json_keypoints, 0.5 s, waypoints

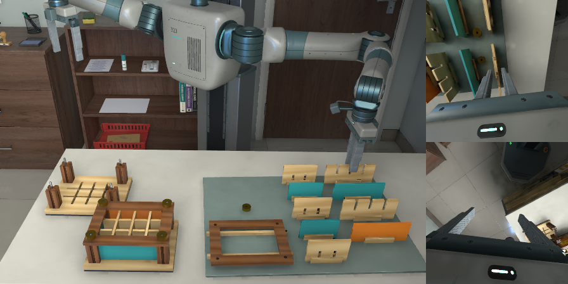R 453 -270 311, 0 0 -100, 0 100 0, 128. L 115 685 78, -1 0 -100, -75 -66 1, 26. Base. Camera 1204 1005 801, -66 -53 -52, -63 77 1
{"right": {"points": [453.1, -269.8, 430.6, 452.7, -343.9, 310.7, 452.9, -195.9, 310.5]}, "left": {"points": [116.4, 685.9, 198.4, 98.1, 670.2, 78.6, 132.9, 700.8, 78.2]}, "base": [0.0, 0.0, 0.000]}

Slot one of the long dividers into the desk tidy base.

{"right": {"points": [452.9, -269.9, 430.6, 452.6, -344.0, 310.7, 452.7, -196.0, 310.5]}, "left": {"points": [116.2, 685.7, 159.2, 98.0, 670.1, 39.4, 132.9, 700.8, 39.1]}}
